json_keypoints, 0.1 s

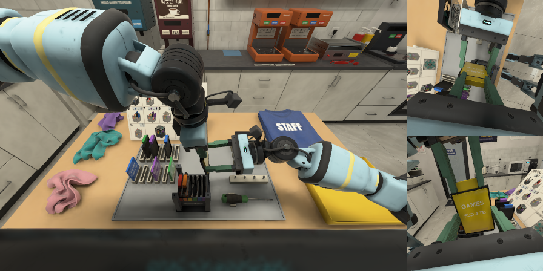R 371 -17 229, 1 99 -17, 99 1 16, 69. L 360 2 293, 16 -16 -97, -99 -1 -16, 39. Base. Head 0 46. Camera 115 0 588, 69 0 -72, 0 -100 0
{"right": {"points": [369.1, -135.4, 249.3, 326.8, -17.7, 222.0, 414.7, -16.5, 236.3]}, "left": {"points": [340.0, 21.3, 410.1, 330.6, 2.0, 288.4, 388.7, 2.4, 298.1]}, "base": [0.0, 0.0, 0.000], "head": [0.002, 0.803]}

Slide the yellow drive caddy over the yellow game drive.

{"right": {"points": [369.2, -135.4, 249.3, 311.6, -18.0, 219.5, 430.0, -16.2, 238.8]}, "left": {"points": [340.0, 21.4, 410.1, 335.0, 1.8, 289.2, 384.3, 2.0, 297.4]}, "head": [0.004, 0.803]}
